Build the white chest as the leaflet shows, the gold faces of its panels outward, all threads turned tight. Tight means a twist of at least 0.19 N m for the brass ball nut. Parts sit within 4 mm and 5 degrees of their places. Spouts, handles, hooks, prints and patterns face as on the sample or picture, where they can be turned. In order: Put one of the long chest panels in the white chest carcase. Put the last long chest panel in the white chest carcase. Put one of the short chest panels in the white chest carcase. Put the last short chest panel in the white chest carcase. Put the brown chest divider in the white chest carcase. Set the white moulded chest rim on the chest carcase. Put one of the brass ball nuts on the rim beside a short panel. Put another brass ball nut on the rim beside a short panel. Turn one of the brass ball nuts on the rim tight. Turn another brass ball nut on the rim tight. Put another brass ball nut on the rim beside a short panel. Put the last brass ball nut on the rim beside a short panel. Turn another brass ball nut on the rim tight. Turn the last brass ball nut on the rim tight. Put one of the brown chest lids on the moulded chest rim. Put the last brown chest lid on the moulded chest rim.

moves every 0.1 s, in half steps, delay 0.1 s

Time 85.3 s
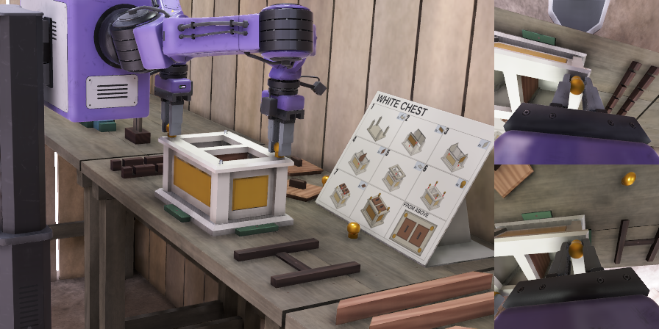C515 R522608686500600500548500412027e517534604 L459608722500600500456500590026e428496775

R502500499499654498500 L501498497500656500500
R502500499500654500500e499480506 L501498497498656501500e504566556
R502500499500654500500 L501498497498656501500
R502500499500654500500 L501498497498656501500e501562544
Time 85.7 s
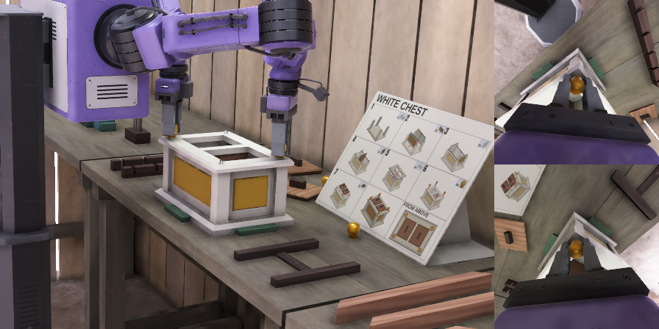C515 R522608686500600500465500406027e517531605 L459608723500600500540500592026e429506785

R501500497499654498500 L501498497500656500500
R501500497499654498500e497474511 L500498496498656501500e500562535
R501500497500654500500 L500498496498656501500
R499500498500654500500e497474511 L500498496500656500500e499560529
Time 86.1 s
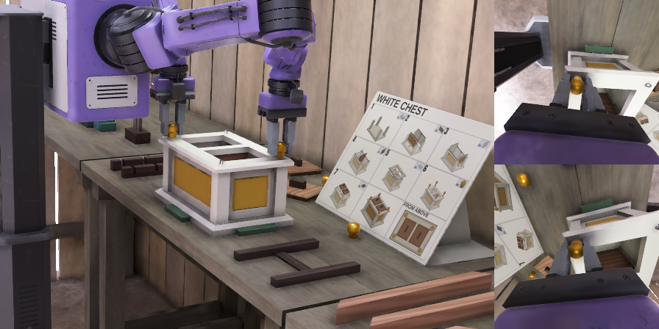C515 R522608686500600500406500465027e516526606 L459608723500600500596500529026e430515791

R499500498500654500500 L500498496500656500500
R499500498500654500500e495470515 L500498496500656500500e499558524
R499500498500654500500 L498498497498656501500
R499500498500654500500e493466516 L498498497500656500500e497554518
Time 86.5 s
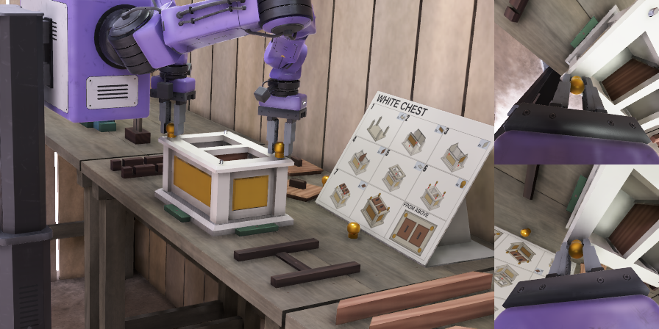C515 R522608686500600500412500548027e516522608 L460608723500600500584500446026e430524795

R499500498500654500500 L498498497500656500500
R499500498500654500500e491462520 L498498497500656500500e497552514
R499500498500654500500 L499498498500656500500
R497500499500654500500e488458526 L499498498500656500500e496550509
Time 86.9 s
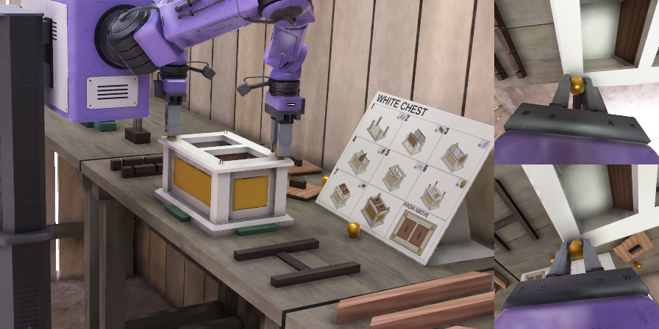C515 R522608686500600500479500598027e514516611 L460608722501600500513500401026e429533798

R497500499500654500500 L497498499500656500500
R497500499500652500500e483452534 L497498499500656500500e495550508
R497500499500640500500e472434550 L498498501500656500500
R497500499500618500500e463424565 L498498501500656500500
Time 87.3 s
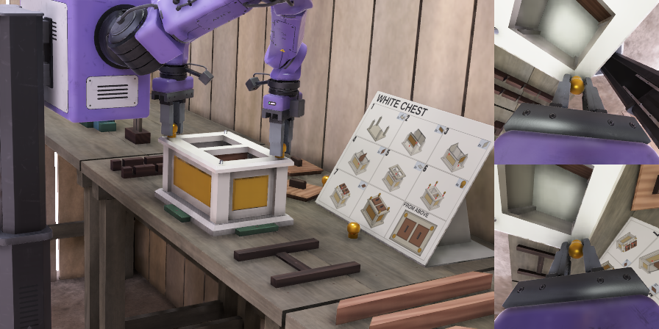C515 R522609686500600500560500580027e512508616 L460608722500600500433500426026e429541799

R497500499500584500500e461428566 L500498500500642500500
R500500500500548500500 L500498500500620500500e495544503
L500498500500586500500e494552499
hold
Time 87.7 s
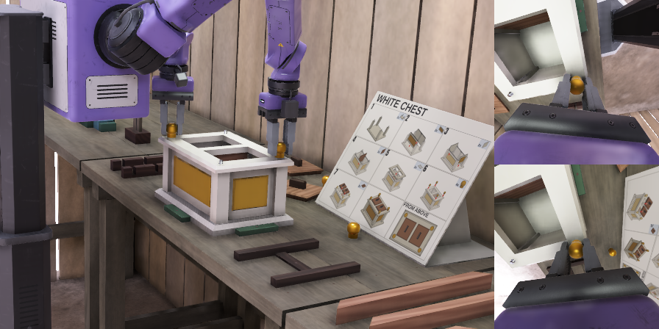C515 R522609686500600500593500537027e507498624 L459608722500600500400500497026e428548800

hold
L502498499500506500500
hold
hold
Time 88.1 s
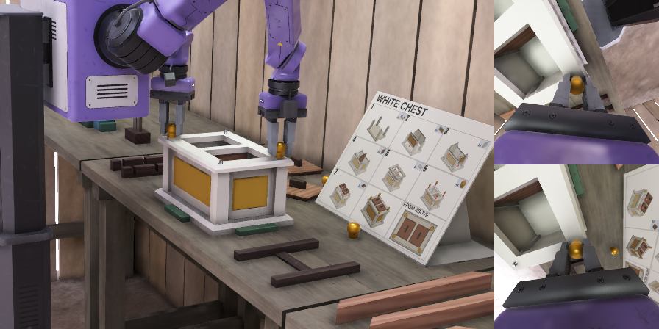C515 R522609686500600500594500535027e506497625 L459608722500600500402500518026e427553800

R500500500500500500511 L502498499500500500511
hold
hold
hold
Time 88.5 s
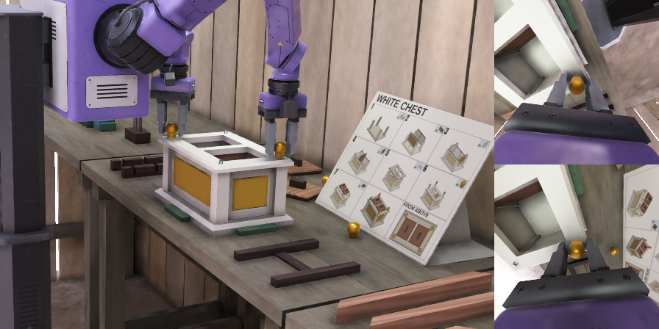C515 R522609686500600500594500535038e506497625 L459608722500600500402500519037e427553799

R499500498500494500500 L498500501500494500500
R500498500500468500500e496496505 L498500501500466500500
R500500500500432500500 L498500501500432500500
R500500500500396500500e514522477 L499500498500394500500e503468501
